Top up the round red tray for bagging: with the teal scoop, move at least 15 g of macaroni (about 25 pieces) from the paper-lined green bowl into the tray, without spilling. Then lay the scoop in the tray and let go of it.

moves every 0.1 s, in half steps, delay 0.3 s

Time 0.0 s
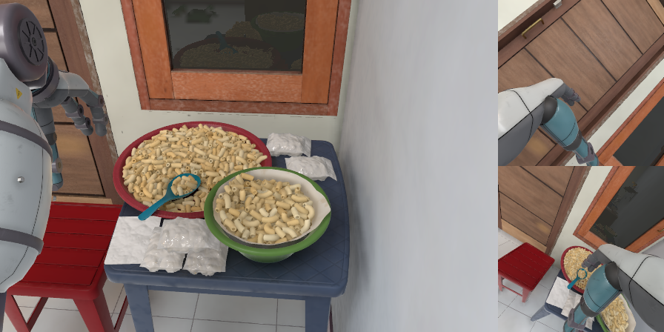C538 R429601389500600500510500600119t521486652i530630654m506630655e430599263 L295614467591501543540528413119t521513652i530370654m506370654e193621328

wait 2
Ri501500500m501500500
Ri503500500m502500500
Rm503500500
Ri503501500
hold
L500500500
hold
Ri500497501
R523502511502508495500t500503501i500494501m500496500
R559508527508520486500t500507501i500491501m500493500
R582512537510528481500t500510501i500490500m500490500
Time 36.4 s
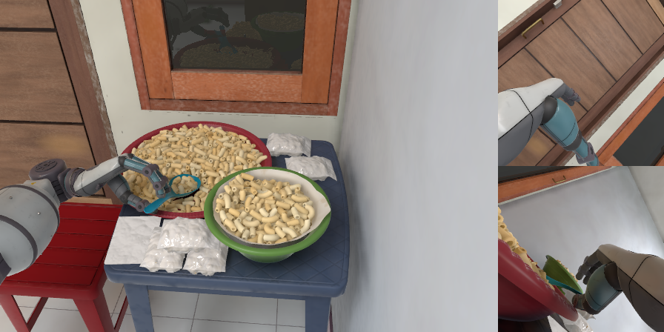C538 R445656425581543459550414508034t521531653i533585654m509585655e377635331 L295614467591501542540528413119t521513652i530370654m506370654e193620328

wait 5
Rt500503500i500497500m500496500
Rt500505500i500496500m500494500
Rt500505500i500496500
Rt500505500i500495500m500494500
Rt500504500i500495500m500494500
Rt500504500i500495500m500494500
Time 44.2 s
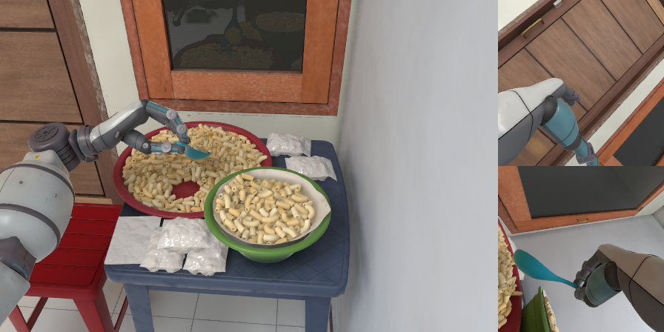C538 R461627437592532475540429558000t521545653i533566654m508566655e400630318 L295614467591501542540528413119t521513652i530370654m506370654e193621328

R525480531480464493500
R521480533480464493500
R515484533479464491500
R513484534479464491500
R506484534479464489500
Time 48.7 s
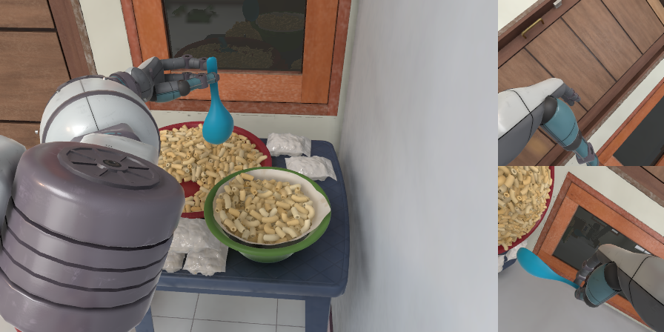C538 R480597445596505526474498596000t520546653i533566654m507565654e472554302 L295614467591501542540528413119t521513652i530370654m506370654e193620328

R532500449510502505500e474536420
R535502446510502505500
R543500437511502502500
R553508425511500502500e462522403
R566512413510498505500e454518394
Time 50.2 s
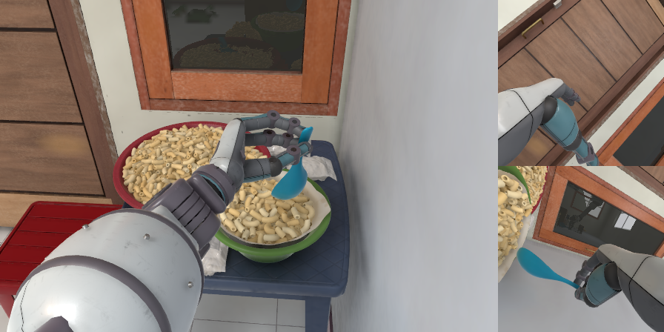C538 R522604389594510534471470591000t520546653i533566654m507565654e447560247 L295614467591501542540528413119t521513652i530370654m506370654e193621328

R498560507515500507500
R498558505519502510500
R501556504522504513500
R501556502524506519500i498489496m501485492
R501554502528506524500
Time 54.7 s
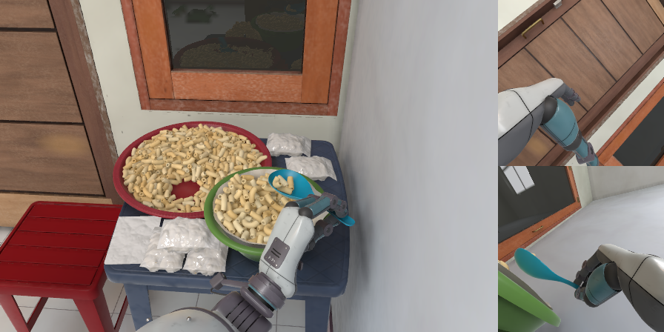C538 R533635386576520562510402519000t521546653i533566654m510565654e445585267 L295614467591501542540528413119t521513652i530370654m506370654e193621328

hold
hold
hold
hold
hold
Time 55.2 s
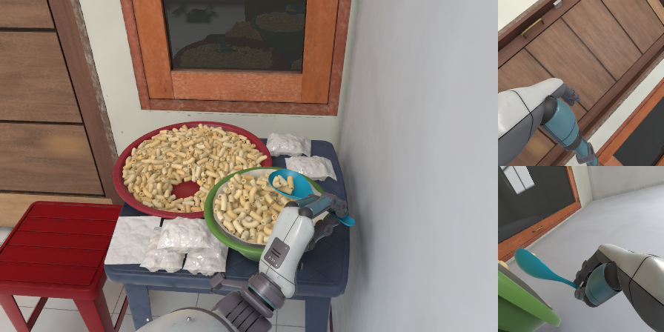C538 R533635386576520562510402519000t521546653i533566654m510565654e445585267 L295614467591501543540528413119t521513652i530370654m506370654e193621328

hold
hold
hold
hold
hold
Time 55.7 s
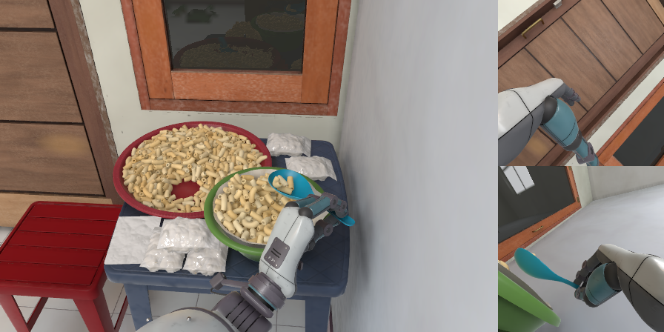C538 R533635386576520562510402519000t521546653i533566654m510565654e445585267 L295614467591501542540528413119t521513652i530370654m506370654e193621328

hold
hold
Rt505525490
hold
hold
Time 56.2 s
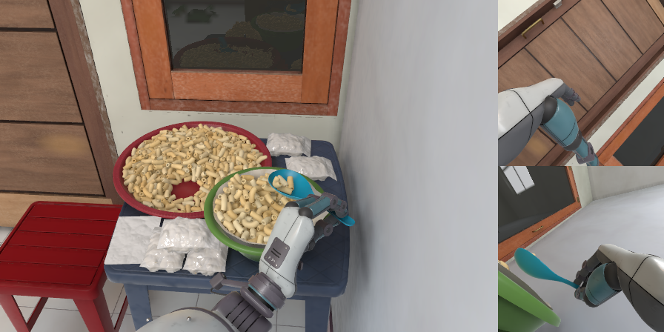C538 R533635386576520562510402519000t521546653i533566654m510565654e445585267 L295614467591501542540528413119t521513652i530370654m506370654e193621328

hold
hold
hold
hold
hold
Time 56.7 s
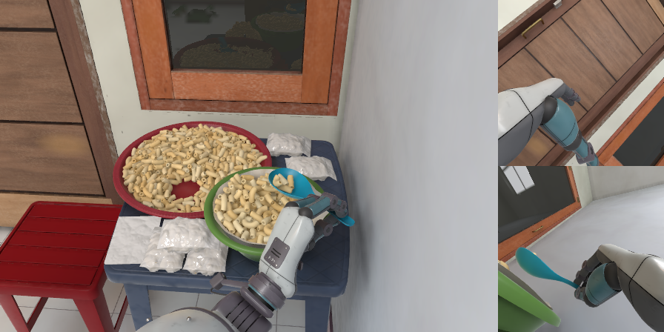C538 R533635386576520562510402519000t521546653i533566654m510565654e445585267 L295614467591501542540528413119t521513652i530370654m506370654e193621328

hold
hold
hold
hold
R474500510
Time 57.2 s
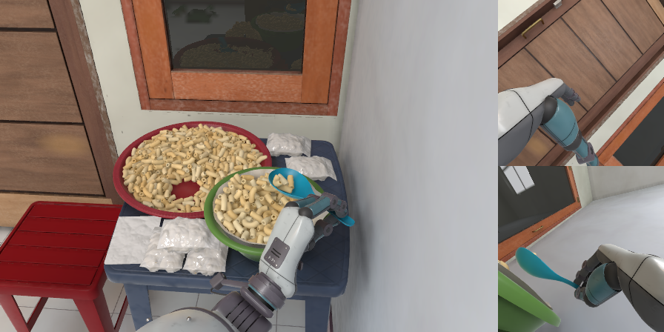C538 R533635386576520562510402519000t521546653i533566654m510565654e445585267 L295614467591501542540528413119t521513652i530370654m506370654e193621328

R444500521498500501500
R427498532496500501500
R429496537496500500500
R432496541
R435496544497500497500
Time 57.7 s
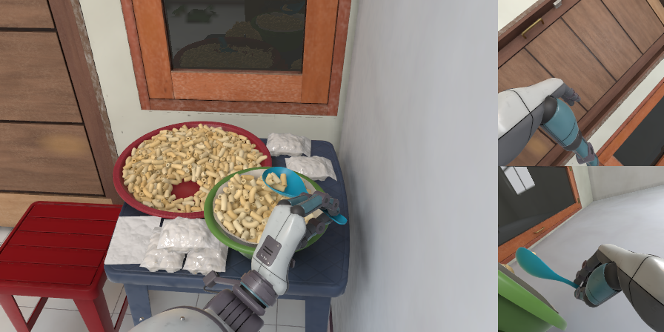C538 R527635388576520561510402519000t521546653i533566654m510565654e443587265 L295614467591501542540528413119t521513652i530370654m506370654e193621328

R438494547495500498500
R440492550494500496500
R438490557492498495500
R438490564489498493500
R442488569486500490500
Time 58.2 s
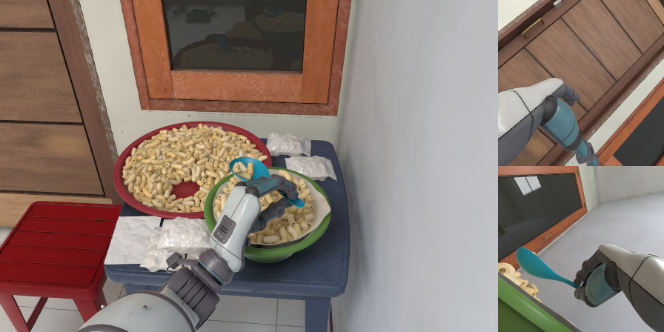C538 R510633399577522560509403523000t521546653i533566654m510565654e438592265 L295614467591501543540528413119t521513652i530370654m506370654e193621328

R445484574482500487500
R450480577477500483500
R457476578473500480500
R468472574471500479500
R478468566468500478500
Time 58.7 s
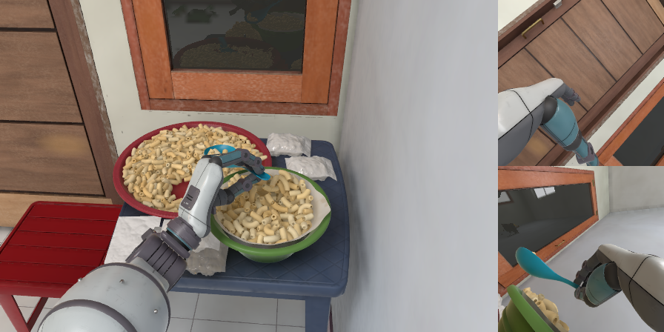C538 R496630416579522557501406534000t521546653i533566654m510565654e436598272 L295614467590501543541528413119t521513652i530370654m506370654e193621328

R482466560466502477500
R481468558466502477500
R479470557466502478500
R479472557466502478500
R477474558464504479500
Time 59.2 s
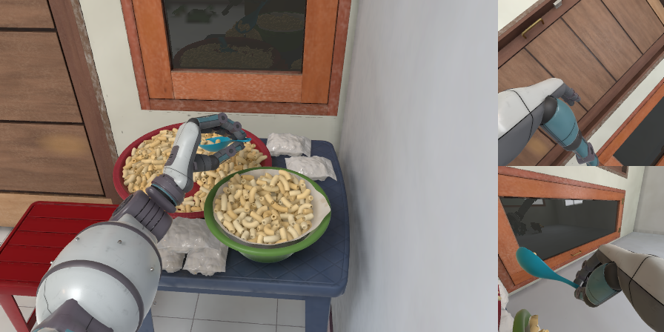C538 R490623432584521550487418556000t521546653i533566654m510565654e438600279 L295614467590501543541528413119t521513652i530370654m506370654e193621328

R477478558464504479500
R475478559466504478500
R475482559466502478500
R474484557464502479500
R474486555464502479500
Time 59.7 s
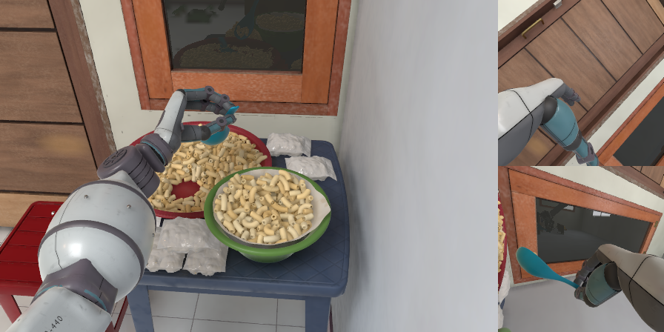C538 R484616447590518539476445580000t521546653i533566654m510565654e443600292 L295614467590501543541528413119t521513652i530370654m506370654e193621328

R473490553464502479500
R473492553464500479500
R474494550464498479500
R471500549465498481500
R471504549465498481500
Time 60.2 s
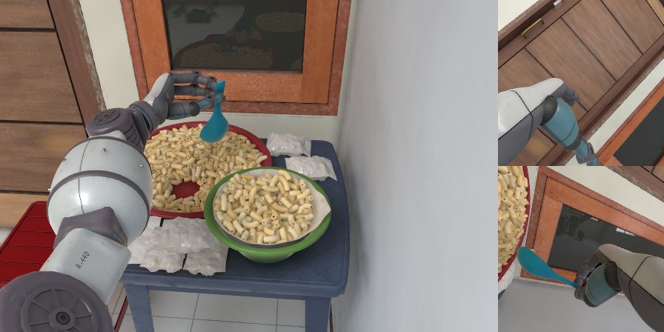C538 R478612461594511533471476593000t521546653i533567654m510565654e451594307 L295614467590501543541528413119t521513652i530370654m506370654e193621328

R471508549465498481500
R473512548464496479500
R471516547465496481500
R472518545465496481500
R472522545465496481500
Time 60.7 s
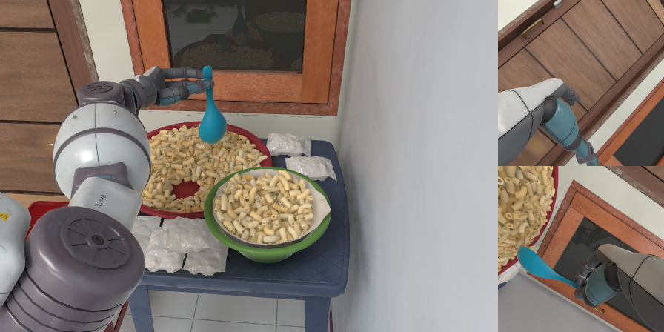C538 R471613474595504532468511594000t522546653i533567654m510565654e455590324 L295614467590501543541528413119t521513652i530370654m506370654e193621328

R475526541465494481500
R474530540465494481500
R475532535464494484500
R475532531467496485500
R486520520479498489500
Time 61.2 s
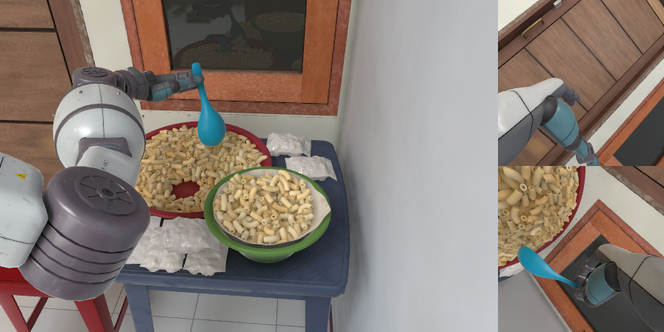C538 R463618486593497536469544584000t522546653i533567654m510565654e452589339 L295614467590501543541528413119t521513652i530370654m506370654e193621328

R493510509490498497500
R500500500
hold
R499500498500500500500
R500500500
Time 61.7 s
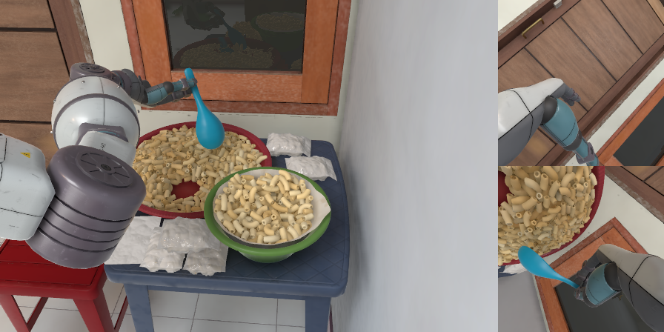C538 R459623492592495539472562573000t522546653i533567654m510565654e450589346 L295614467591501543541528413119t521513652i530370654m506370654e193621328

hold
hold
hold
R517470477514500508500
R536442452528500517500
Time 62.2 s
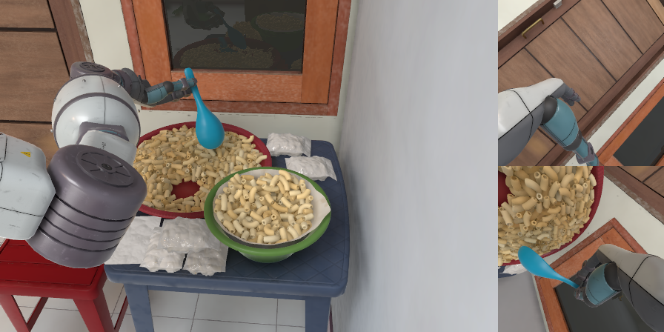C538 R459623491592495539472562573000t522546653i533567654m510565654e450589346 L295614467591501542540528413119t521513652i530370654m506370654e193621328

R551424430536500521500e559446407
R550428423536500521500 L501498497
R551434419536500521500
R551444419536500521500 L501502502
R547454420532500518500e546420412
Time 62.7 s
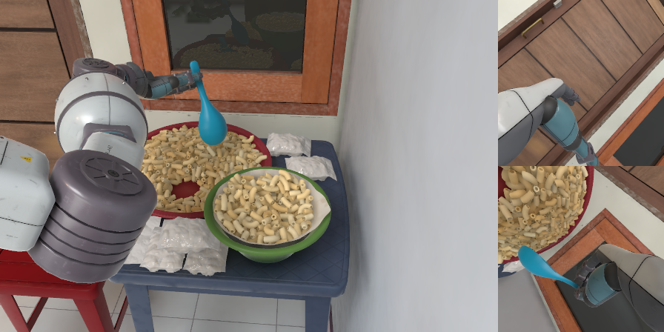C538 R465614483592499538467548581000t522546653i533567654m510565654e457584335 L295614467591501542540528413119t521513652i530370654m506370654e193620328

R541464427526500514500e539418428
R537472433521500511500
R531480441516502509500
R527486447514502508500
R524488450514502508500
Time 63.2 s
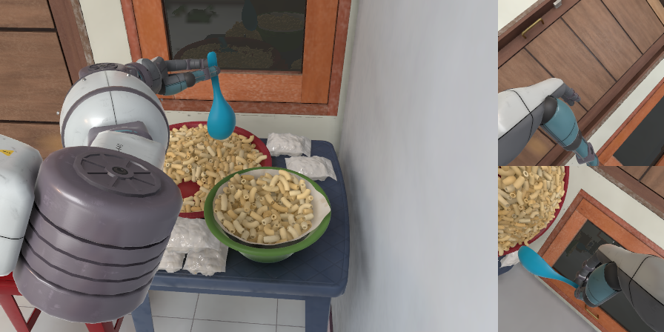C538 R478601461592504539461515591000t522546653i533567654m510565654e470561309 L295614467591501542540528413119t521513652i530370654m506370654e193620329

R524488450513502506500
R522490451510502505500e497488446
R522494449508500505500e480526430
R525496446508502505500e467550418
R530496437507502502500e466542415
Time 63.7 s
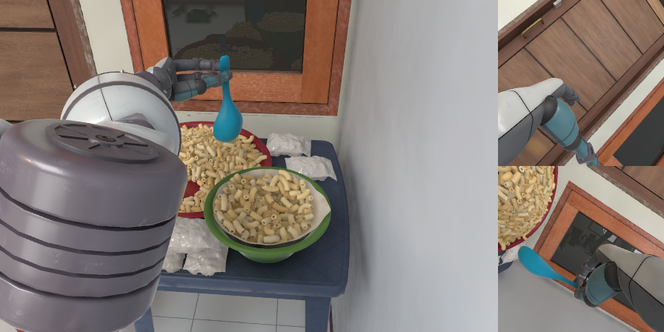C538 R485598449592506539461502592000t522546653i533567654m510565654e473551300 L295614467591501542540528413119t521513652i530370654m506370654e193620329

R534496421504504500500e464524405
R535506406499504498500e462512399
R531506401496506495500e462502405
R525514403492506495500e463496413
R524518405489508493500e465492423
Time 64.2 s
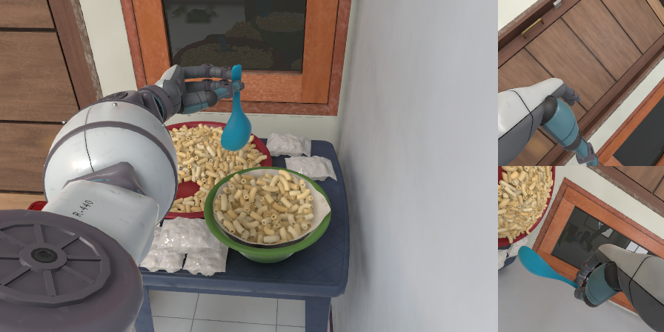C538 R493596430592507537463496593000t522546653i533567654m510565654e464558275 L295614467591501542540528413119t521514652i530370654m506370654e193620329

R523520408489510493500e464492428
R522524411488510492500e465492436
R520532418489508493500e466496442
R517544432494506496500e463514454
R516550447503506501500e456540461
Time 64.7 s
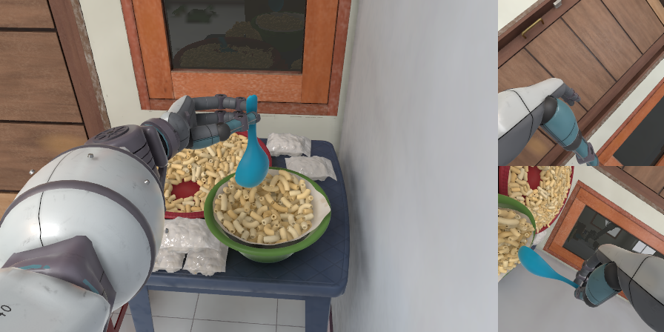C538 R500600406595505531468505595000t522546653i533567654m510565654e455555255 L295614467591501542540528413119t521514652i530370654m506370654e193620329

R518552461516504509500e435576463 L500500500
R518552468526502514500e408612466
R517550470534502517500e387632472
R516550468537500518500e380630483
R515548471537500520500e394610497
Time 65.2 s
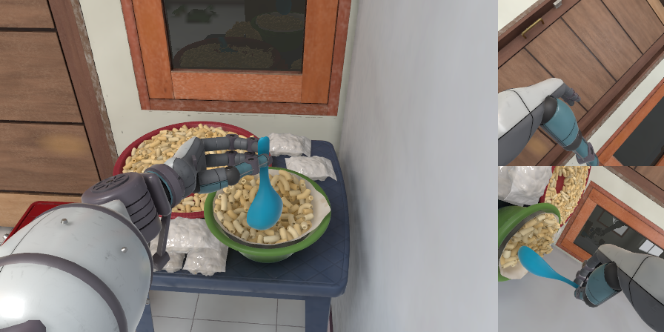C538 R504611391596506528472502596000t522546653i533567654m510565654e441569245 L295614467591501542540528413119t521514652i530370654m506370654e193620328

R515552473536502521500e427574504
R513546478536504521500e471534507
R512542481536504521500e500506506
R511542483536502521500e508502510
R511542485536504521500e505508513
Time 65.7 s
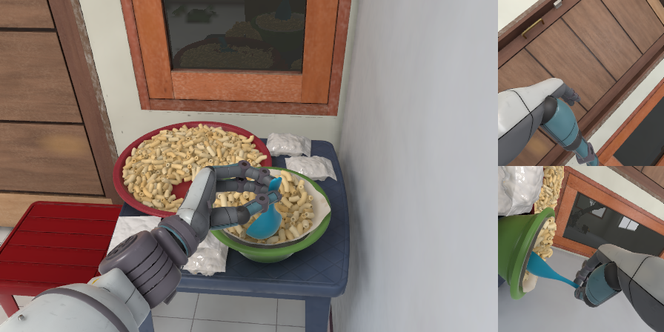C538 R507623385595512529476468592000t522546653i533567654m510565654e420591243 L295614467591501543540528413119t521514652i530370654m506370654e193620328

R510542488536504523500e500516517
R509538490534506523500e496520518
R508532493533506524500e490524519
R506530493533506524500
R507524489534504523500
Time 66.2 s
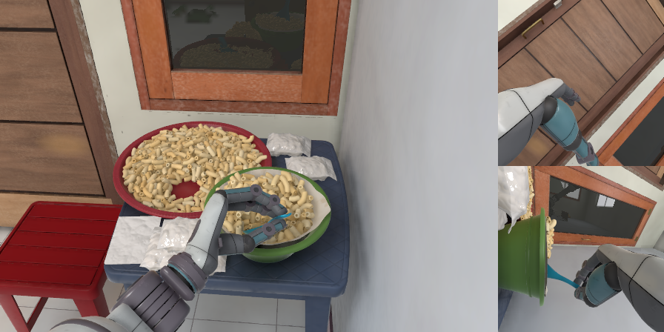C538 R509634381593520532487437577000t522546653i533567654m510565654e420594247 L295614467591501542540528413119t521514652i530370654m506370654e193620328

R507516489530504518500
R504508492519502510500
hold
hold
hold
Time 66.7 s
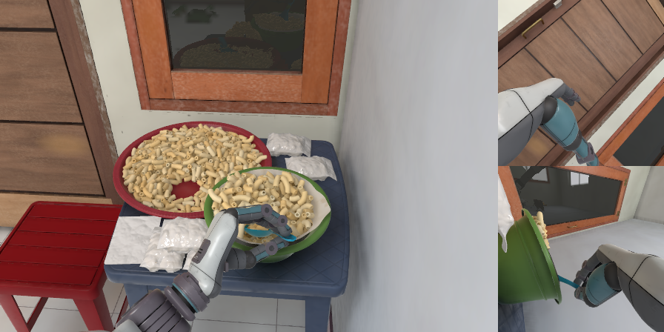C538 R510640379590528535503418558000t521546653i533567654m510565654e418598250 L295614467591501543540528413119t521514652i530370654m506370654e193620328

hold
hold
R500500500501500502500
hold
hold
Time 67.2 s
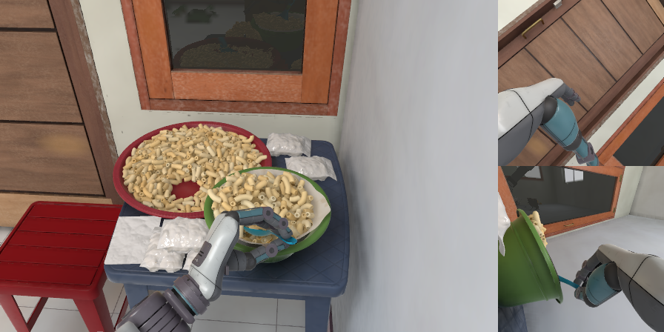C538 R510640379590527535503418557000t521546653i533567654m510565654e418598250 L295614467591501542540528413119t521514652i530370654m506370654e193620328

hold
hold
hold
hold
hold
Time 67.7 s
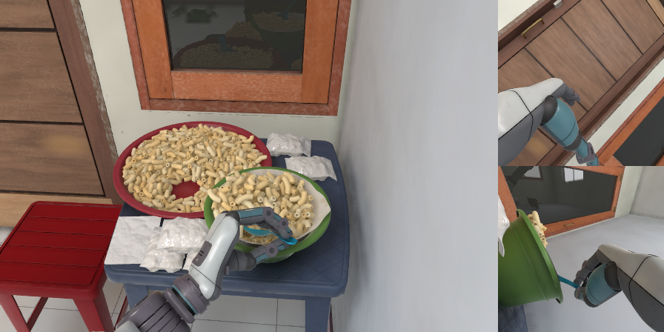C538 R510640378589528535504418556000t521546653i533567654m510565654e418598250 L295614467591501542540528413119t521514652i530370654m506370654e193620328

hold
hold
hold
hold
hold
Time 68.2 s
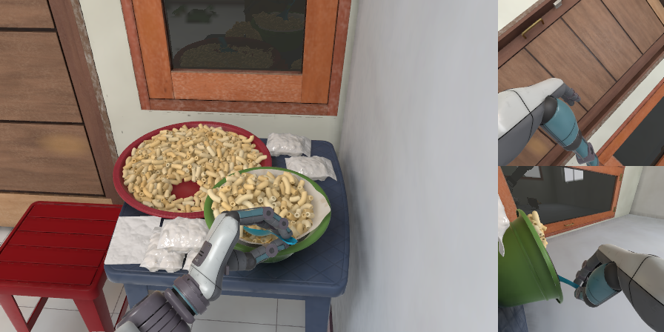C538 R510640378589528535504418556000t521546653i533567654m510565654e418598250 L295614467591501542540528413119t521514652i530370654m506370654e193620328

hold
hold
hold
hold
hold
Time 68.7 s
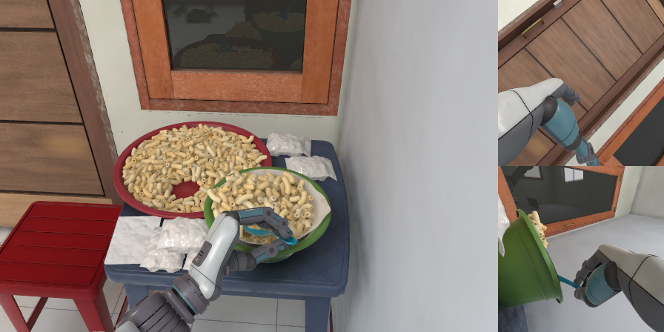C538 R510640378589528535504418556000t521546653i533567654m510565654e418598250 L295614467591501542540528413119t521514652i530370654m506370654e193620328

hold
hold
hold
hold
hold
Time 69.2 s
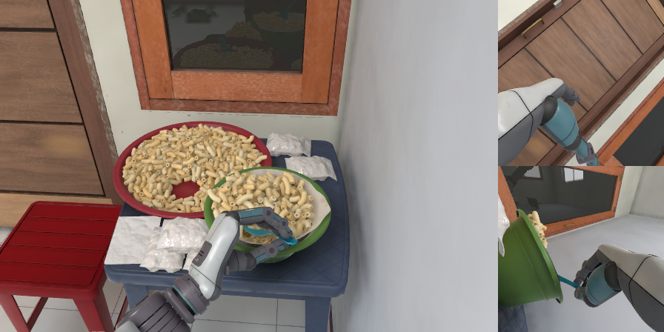C538 R510640378589528535504418556000t521546653i533567654m510565654e418598250 L295614467591501542540528413119t521514652i530370654m506370654e193620328

hold
hold
hold
hold
hold
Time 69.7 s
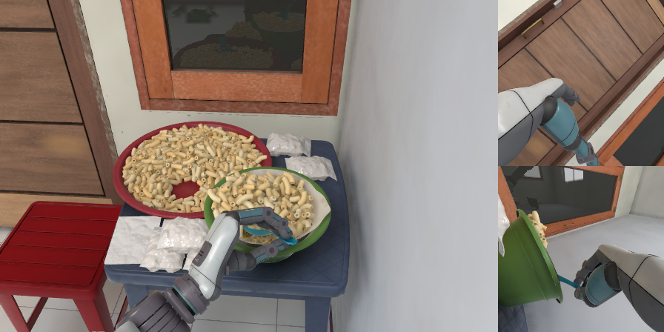C538 R510640378589528535504418556000t521546653i533567654m510565654e418598250 L295614467591501542540528413119t521514652i530370654m506370654e193620328

hold
hold
hold
hold
hold
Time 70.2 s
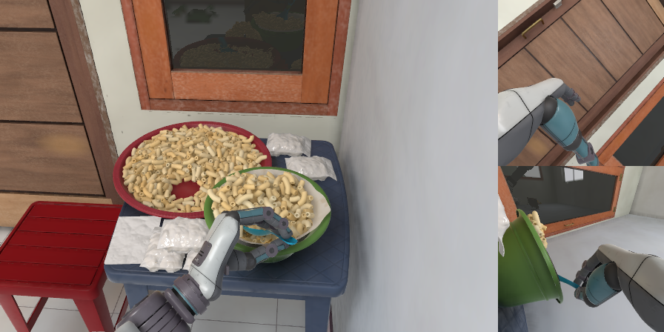C538 R510640378589528535504418556000t521546653i533567654m510565654e418598250 L295614467591501542540528413119t521514652i530370654m506370654e193620328

hold
hold
R496498495510504505500
R493496488523508511500
R491494482530510512500t505525490i498491497
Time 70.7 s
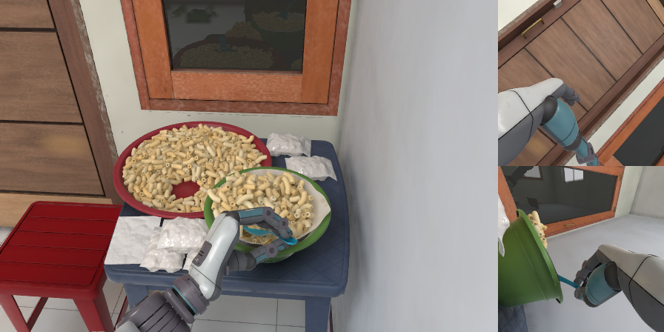C538 R510640378589528535504418556000t521546653i533567654m510565654e418598250 L295614467591501542540528413119t521514652i530370654m506370654e193620328

R493492481532510511500
R493490481533510509500
R493488486534508506500
R491486488534506504500
R492486490530506501500
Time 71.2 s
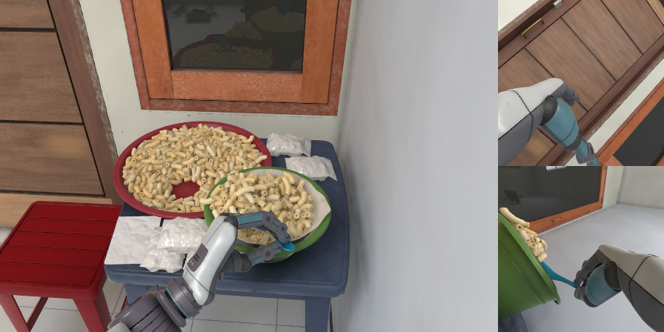C538 R508639375589528535514409538000t522546653i533567654m510565654e411604251 L295614467591501542540528413119t521514652i530370654m506370654e193620328

R495490493521504499500
R497496499508502499500
hold
hold
L500500500
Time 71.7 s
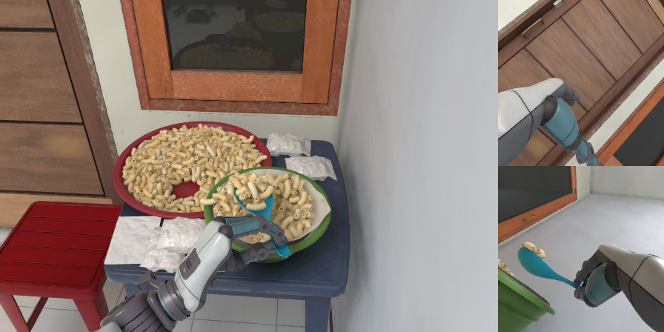C538 R506636373591521537517403515000t522546653i533567654m510565654e406608253 L295614467591501542540528413119t521514652i530370654m506370654e193620328

hold
hold
hold
R493498528
R486498559499500498500
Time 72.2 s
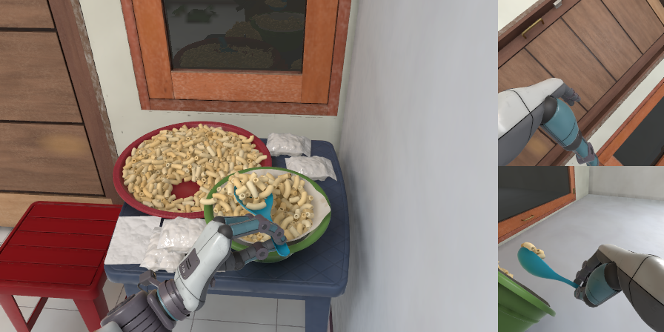C538 R506636373591522537517403515000t522546653i533567654m510565654e406608253 L295614467591501542540528413119t521514652i530370654m506370654e193620328

R478494579497498497500
R476494577492498496500
R473490576490496497500
R471488575490496497500
R466488575490496495500e498522539
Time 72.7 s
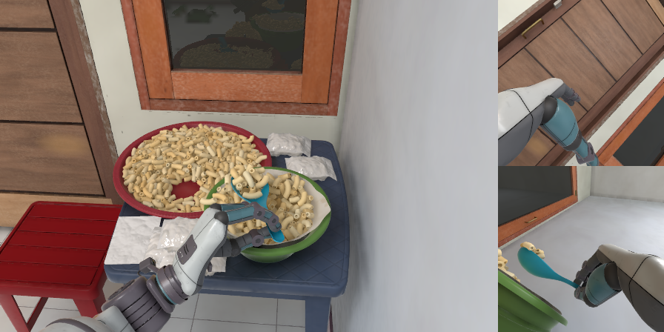C538 R504635384591521537516403517000t522546653i533567654m510565654e407613261 L295614467591501542540528413119t521514652i530370654m506370654e193620328

R462488576487496494500e495522538
R457486578483494494500e496518536
R455482579480494493500e497514533
R453480580476492492500
R454478583471492490500
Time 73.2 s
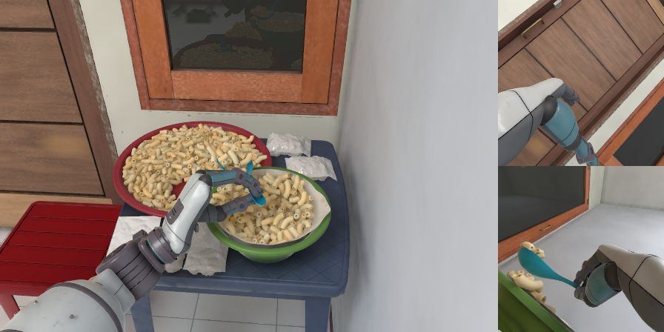C538 R497633401591521537512404525000t522546653i533567654m510565654e407617270 L295614467591501543540528413119t521514652i530370654m506370654e193621328

R466472585467490487500
R478468585465488485500
R486468582464488484500
R487468580462486484500
R486470578464486484500
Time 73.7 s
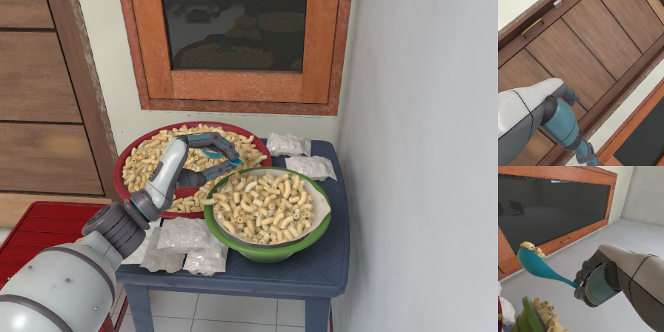C538 R486626424591522537501413549000t522546653i533567654m510565654e408621281 L295614467591501543541528413119t521514652i530370654m506370654e193620328

R485470578464486484500
R482472577465488481500
R481474575465488481500
R481478574465488481500
R478480572465490481500
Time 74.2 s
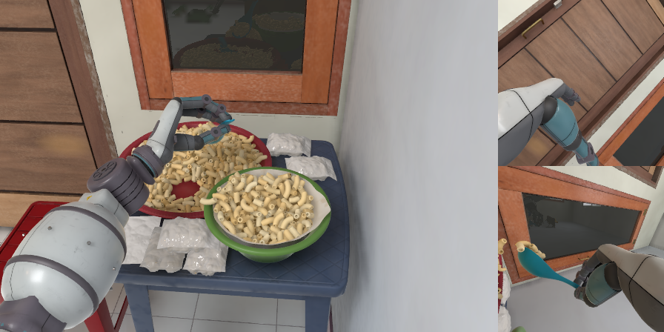C538 R482619445590521539483434573000t522546653i533567655m510565654e415621292 L295614467590501543541528413119t521514652i530370654m506370654e193620328

R474484567464492479500
R471486564464494479500
R469488559464496479500
R467492555464496477500
R466496551464498477500
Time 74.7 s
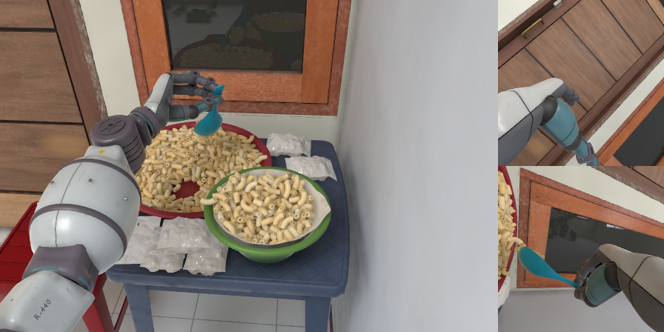C538 R477614463590516540468463587000t522546653i533567655m510565654e436608304 L295614467590501543541528413119t521514652i530370654m506370654e193620328

R468498551464498477500
R466502551466498478500
R467506549466496478500
R466512547466496478500
R469514548464496477500
